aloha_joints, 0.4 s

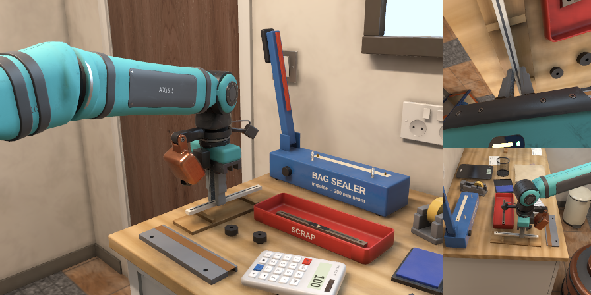R joints -37 4 97 0 79 -159, 568 383 42, 0 0 -100, 27 -96 0, 13. Base. Camera 246 -423 417, 37 88 -29, 92 -39 -4
[-0.647, 0.068, 1.699, -0.001, 1.372, -2.767, 0.12, 0.000, 0.000, 0.000]

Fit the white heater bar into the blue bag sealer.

[-0.617, 0.105, 1.497, -0.001, 1.539, -2.639, 0.07, 0.000, 0.000, 0.000]
